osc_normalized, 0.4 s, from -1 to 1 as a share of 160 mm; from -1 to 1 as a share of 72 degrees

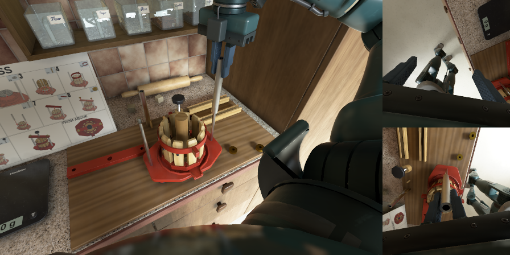R 367 -349 1210, 2 1 -100, -98 -19 -2, 18. L 282 281 1244, 0 0 -100, 65 -76 0, 110. Base. Head -38 45. Camera 94 -50 1409, 56 -44 -70, -61 -79 0

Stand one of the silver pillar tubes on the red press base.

[0.004, 0.002, -0.403, 0.000, 0.000, 0.000, 1.00, 0.000, 0.000, 0.000, 0.000, 0.000, 0.000, -1.00, 0.000, 0.000, 0.000, 0.000, 0.000]
